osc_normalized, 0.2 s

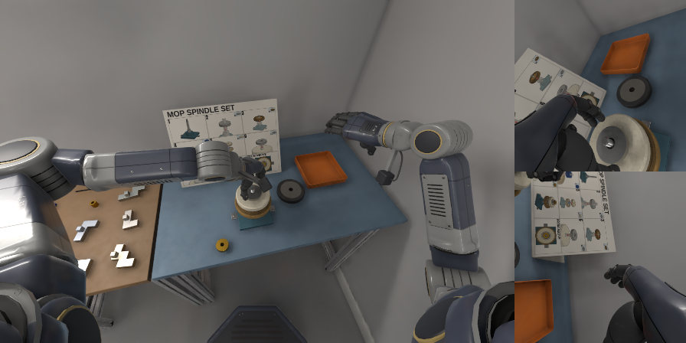R 563 -277 260, 59 -20 -78, 54 82 20, 96, tips 15 -23 117, 21 117 118, 4 118 118, -13 118 115, -28 114 95. L 463 14 160, 0 0 -100, -86 51 0, 63, tips 15 -8 125, 24 -86 126, 7 -86 125, -10 -41 65, -22 -39 59. Base. Head 0 49. Camera 112 -1 636, 66 0 -75, 0 -100 0

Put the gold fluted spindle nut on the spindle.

[0.000, 0.000, 0.000, 0.000, 0.000, 0.000, -1.00, 0.000, 0.000, 0.000, 0.000, 0.000, 0.000, 0.000, 0.000, 0.000, 0.000, 0.000, 0.000, 0.000, 0.000, 0.000, -0.056, 0.038, 0.128, 0.013, 0.001, -0.125, -0.20, 0.000, 0.000, 0.000, -0.001, -0.004, 0.000, 0.000, -0.007, 0.000, 0.000, 0.000, 0.000, 0.000, 0.000, 0.000, 0.000, 0.000, 0.000, 0.000, 0.000]
